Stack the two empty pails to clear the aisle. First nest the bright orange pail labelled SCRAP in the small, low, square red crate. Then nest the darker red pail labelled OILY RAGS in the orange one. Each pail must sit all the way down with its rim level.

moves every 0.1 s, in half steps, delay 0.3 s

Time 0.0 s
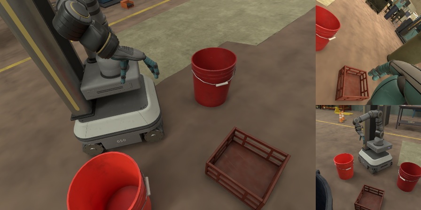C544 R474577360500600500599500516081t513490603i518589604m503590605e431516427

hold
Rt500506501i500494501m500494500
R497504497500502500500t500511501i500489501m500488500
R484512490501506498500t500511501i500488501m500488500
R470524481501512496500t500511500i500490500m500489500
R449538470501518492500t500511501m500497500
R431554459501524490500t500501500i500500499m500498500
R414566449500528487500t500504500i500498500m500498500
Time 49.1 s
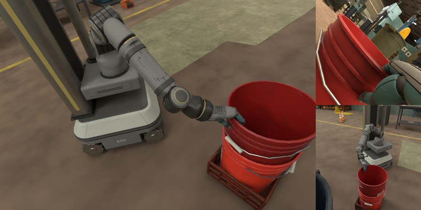C544 R542622340537593496592462489002t512533604i516545604m503550604e453548391

R496480499500488500500t500484500i501518500m500514500
R498454499500486500500t500481500i501526499m500518501
R498424499500486500500t500482500i501520500m500517501
R500396500i500509500m501510500
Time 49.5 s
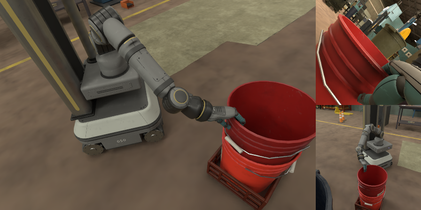C544 R541622340538593496592462489007t512531604i517548605m503554604e453548391

R498376499500494500500i500501501m501503500
R493368502500496500500m500498500
R484366503
R471382505m500498500
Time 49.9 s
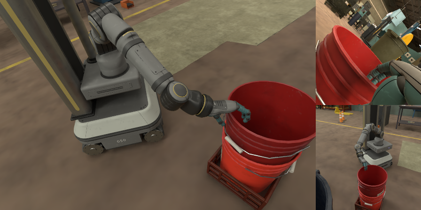C544 R541612340538593499593462496053t513509604i518574605m503575605e453545393

R460402505
R456434506
R458460507
R468480506
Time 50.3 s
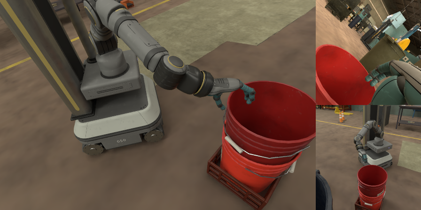C544 R539592340538593499593462498055t513506604i518573605m503573605e451538398

R478492503
hold
hold
hold
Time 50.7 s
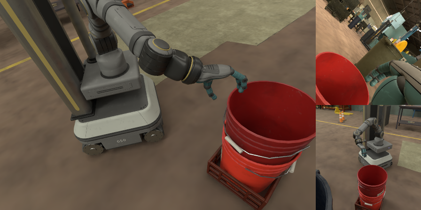C544 R532584341538593499593462498055t513506604i518573605m503573605e447532402

hold
hold
hold
hold
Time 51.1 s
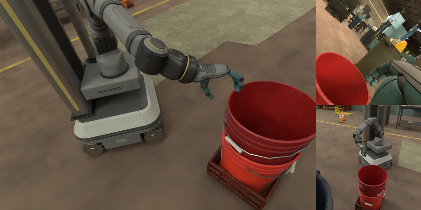C544 R531584341538593499593462498055t513506604i518573605m503573605e447532402

hold
hold
hold
hold
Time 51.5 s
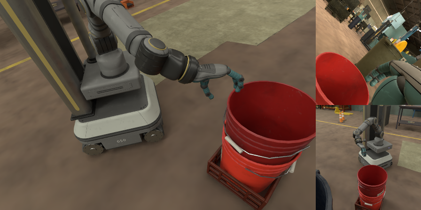C544 R531584341538593499593462498055t513506604i518573605m503573605e447532402

hold
hold
hold
hold
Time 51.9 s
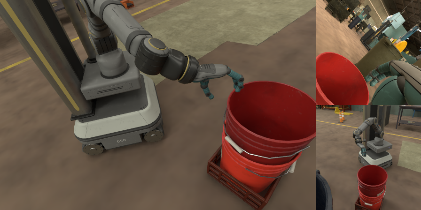C544 R531584341538593499593462498055t513506604i518573605m503573605e447532402

done
